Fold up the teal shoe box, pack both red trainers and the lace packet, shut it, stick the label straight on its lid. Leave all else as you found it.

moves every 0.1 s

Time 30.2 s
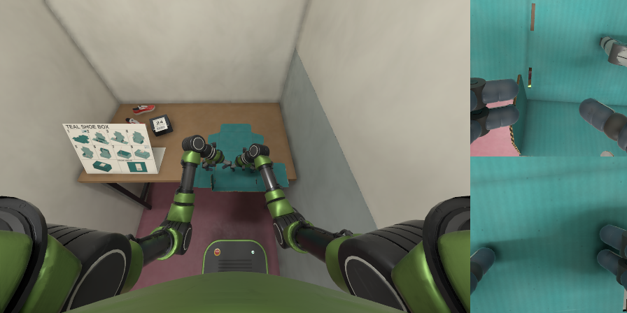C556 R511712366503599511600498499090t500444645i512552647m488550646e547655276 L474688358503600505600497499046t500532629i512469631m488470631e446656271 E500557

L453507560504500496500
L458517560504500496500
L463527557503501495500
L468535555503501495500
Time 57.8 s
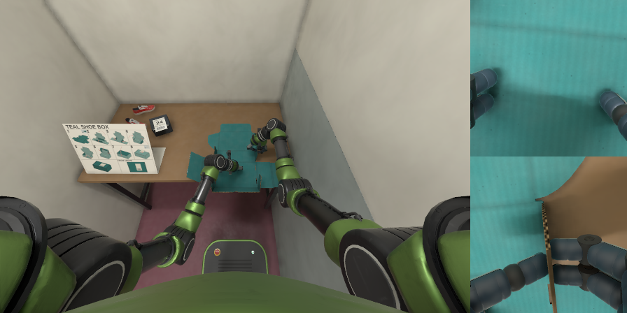C556 R531704393500600505600500499000t500493628i512508630m488508630e552641304 L492712366497594534600503501090t500554645i512448647m488445645e449657265 E500557

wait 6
R499499501
hold
hold
hold
hold
R499497496502500500500
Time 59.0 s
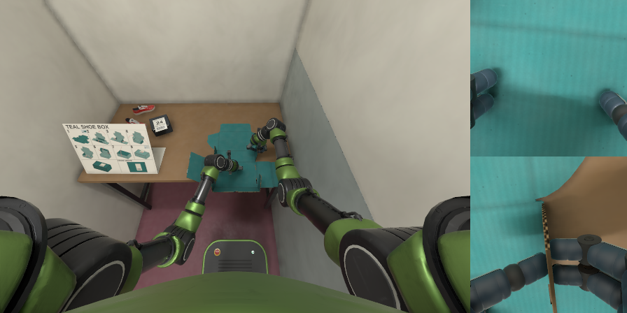C556 R531704393500600505600500499000t500493628i512508630m488508630e552640304 L492712366497594535600503501090t500554645i512448647m488445645e449657265 E500557

R499493489504500500500
R499490482507500500500
R499488475508500500500
R499490472508500500500
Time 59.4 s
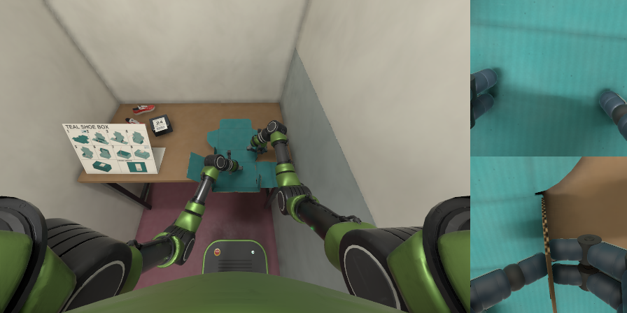C556 R531701390500599512600500499000t500493628i512508629m488508631e552645297 L492712366497594534600503501090t500554645i512448647m488445645e449657265 E500557

R499492470508499500500
R499495470508499501500
R499498469508499501500
R498503469508500501500
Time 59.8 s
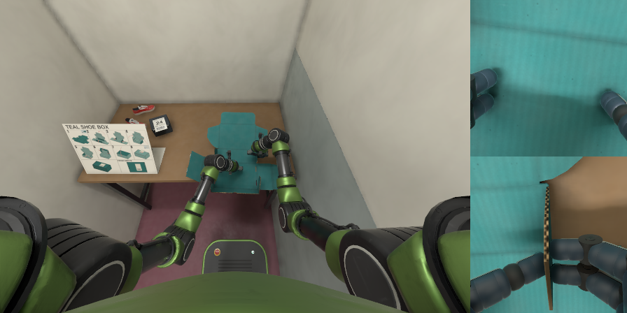C556 R531699382500598521600500499000t500493629i512508629m488507631e552652284 L492712366497594534600503500091t500555645i512448647m488445645e449657265 E500557

R498507468508500500500
R498512469508499500500
R498516471507499500500
R499520474507499500500
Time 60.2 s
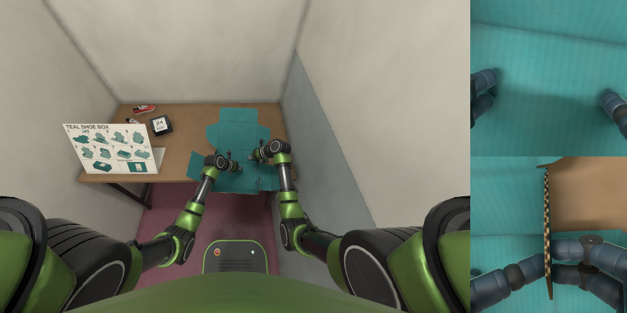C556 R531700374500595531600500499000t500493628i512509629m488507631e553656271 L492712366497594534600503500091t500555645i512448647m488445645e449657266 E500557

R499522476506499500500
R499521481505499500500t500514490m500486490
hold
R498513494t500513492
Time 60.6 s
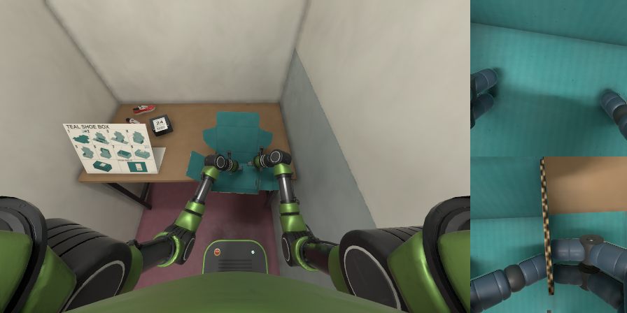C556 R531704369500592538600500499000t500494627i512509629m488508631e553658262 L492712367497594535600503500091t500555645i512448647m488445645e449657266 E500557

hold
hold
hold
hold
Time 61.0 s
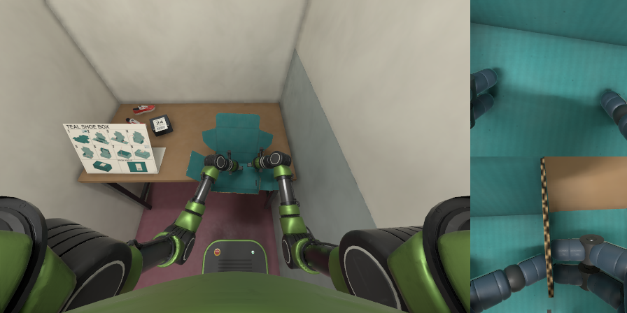C556 R531704369500592539600500499000t500494627i512509629m488508631e553658261 L492712367497594535600503500091t500555645i512448647m488445645e449657266 E500557

R499511499t500512493i500486494m500485489
R499513498
R499515496
R499516497
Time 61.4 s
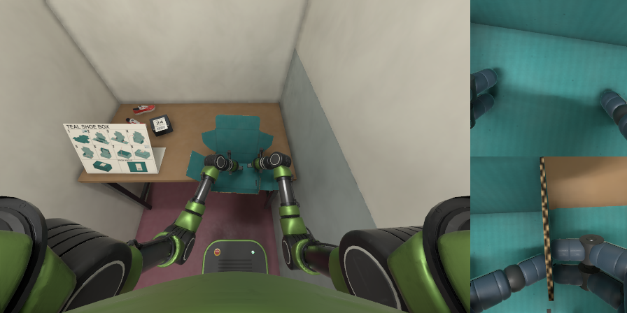C556 R531706368500592539600500499000t500494627i512509629m488508631e553658261 L492712367497594535600503501091t500555645i512448647m488445645e449657266 E500557

R499515498
Rt500514490m500487491
hold
hold
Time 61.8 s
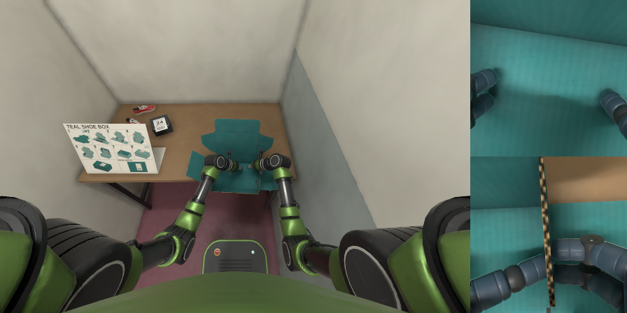C556 R531707367500592539600500499000t500495626i512509629m488509630e553659260 L492712367497594535600503501091t500555645i512448647m488445645e449657266 E500557

hold
hold
R499512500
R499515499
R499516499
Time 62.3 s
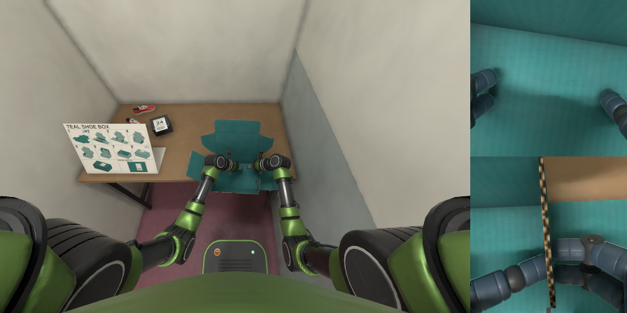C556 R531708367501592539600500499000t500495626i512509629m488509630e553659259 L492712367497594535600503501091t500555645i512448647m488445645e449657266 E500557

hold
hold
R499509502
hold
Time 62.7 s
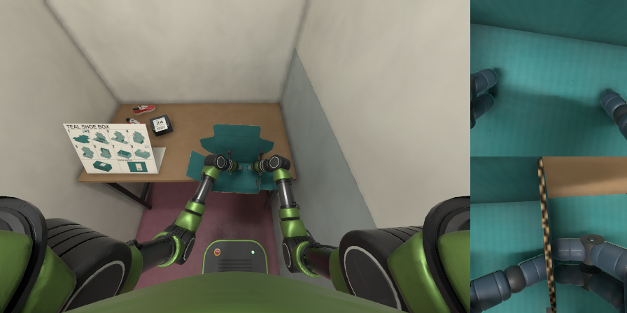C556 R531709366501592539600500499000t500495625i512509629m488509630e553659259 L492712367497594535600503501091t500555645i512448647m488445645e449657266 E500557

hold
Rt500511494i500488494m500488493 L495486495499502500500t500492500i500505500m500508501
Rt500509495i500489495m500489494 L492464489499503498500t500487500i500509500m500512501
Rt500508497i500490496m500490495 L491442483500504497500t500483500i500512500m500514501
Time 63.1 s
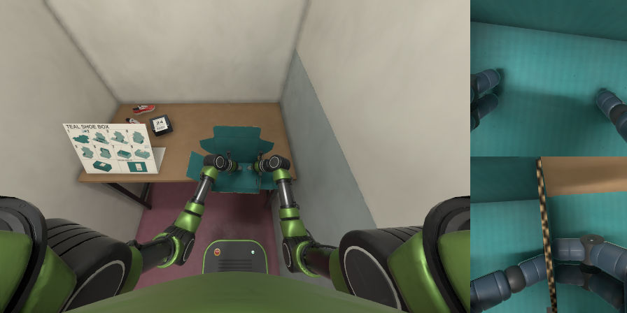C556 R531709366500592539600500500000t500495626i512509629m488509631e553659258 L491709365497594534600503500080t500549645i512452647m488451646e448658264 E500557

Rt500507497i500491497m500491495 L492432475500503496500t500485499i500512499m500513500
Ri500492497 L496444458499499496500t500499496i500502497m500503498
Rt500506497m500492495 L501460442497494496500t500501493i500502493m500503493
Rt500506498m500492496 L507479429496489495500t500502493i500500493
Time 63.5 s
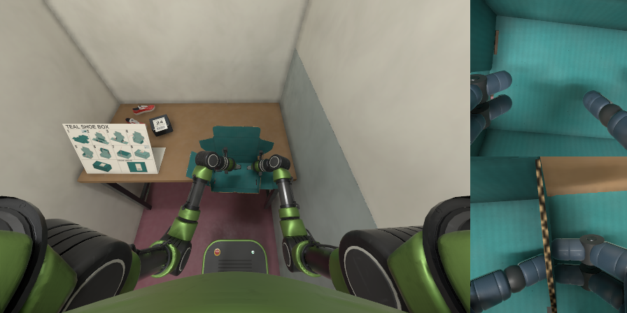C556 R531709366500592539600500500000t500495626i512509630m488509631e553659258 L490691355502594534600498499061t500539642i512461644m488461644e446659256 E500557

L510490421496486495500t500500499i500500499m500499500
Ri500493498 L512496419496485495500t500493498i500504499m500504499
Rm500493496 L510498429496486496500t500500499i500500499m500500498
L507499453497491497500
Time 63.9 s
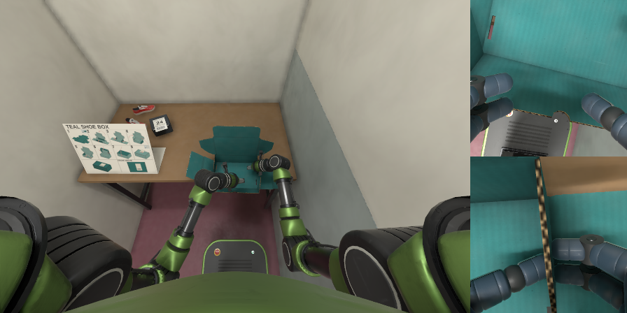C556 R531709366500592538600500500000t500494627i512509630m488509631e553659259 L493688331502595530599494514055t500536638i512464640m488464641e438658237 E500557

hold
Rt500506497 Li500499499m500499499
hold
hold
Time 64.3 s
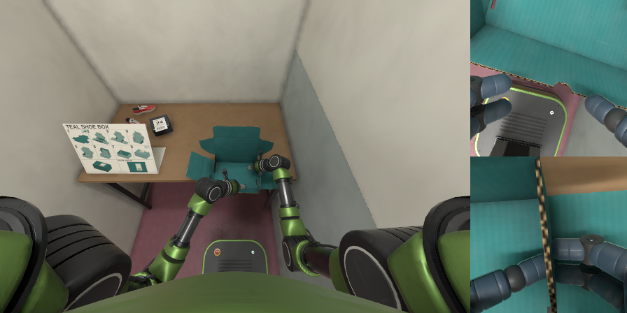C556 R531709366500592538600500500000t500495626i512509630m488509631e553659259 L494688325502596529598493518060t500539638i512462639m488462639e435657233 E500557

R500500500500500500500
hold
hold
hold
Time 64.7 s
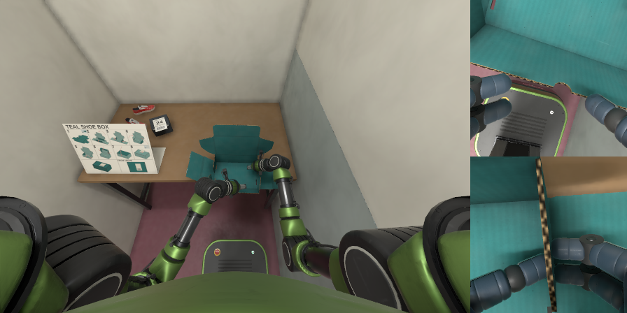C556 R531709366500592539600500500000t500494627i512509630m488509631e553659258 L494688325502596529598493518060t500539638i512462639m488462639e435657233 E500557

hold
R501506498499500500500 L502500493500499500500
R501510497498500500500 L503503487500497500500
R501510496 L504516480499496500500
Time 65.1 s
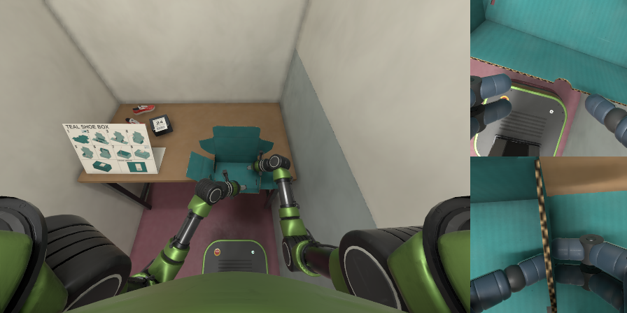C556 R531709366500592538600500500000t500495626i512509630m488509631e553659259 L494689323501596529598493520060t500539638i512462639m488462639e434657232 E500557

R501509497 L505530479499495499500
L504540488
L503540501
L502529514
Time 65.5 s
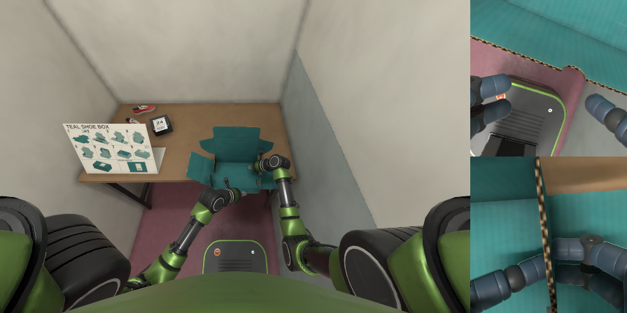C556 R531709366500592538600500500000t500495626i512509630m488509631e554659259 L495700320501596528597492524060t500539638i512462639m488462639e431656229 E500557

L501515522
L501504526
L501499528
Rm500494497 L502497528
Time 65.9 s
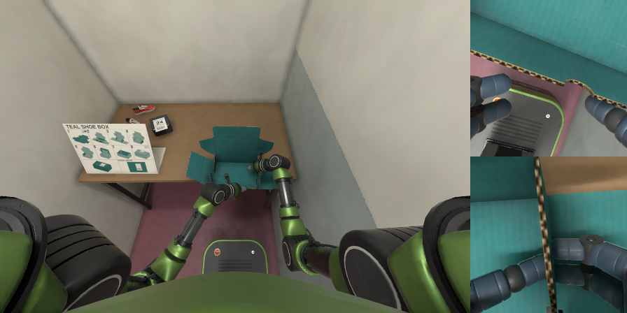C556 R531709366500593538600500500000t500495626i512509630m488509631e553659259 L496702328501596528597492524060t500539638i512462639m488462639e435657233 E500557

R501508498500500500500 L502498527
R500508498506500500500 L501498520
R500508497513500500500
R500508497519500500500
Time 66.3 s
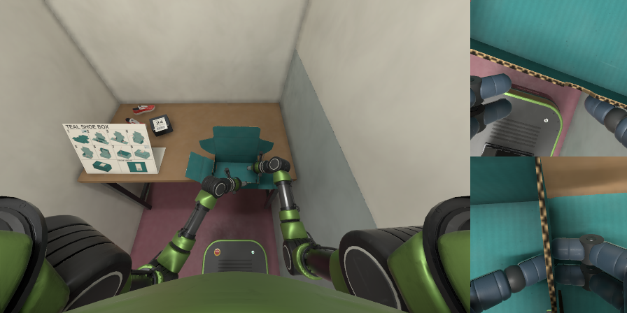C556 R531709366500589545600500500000t500495626i512509630m488510630e554659256 L496702334501596528597492523059t500539637i512462639m488462639e438658238 E500557

R501508497522500500500
R501507497523500500500 Lt500501500
R501507497522500500500
R501506497516500500500
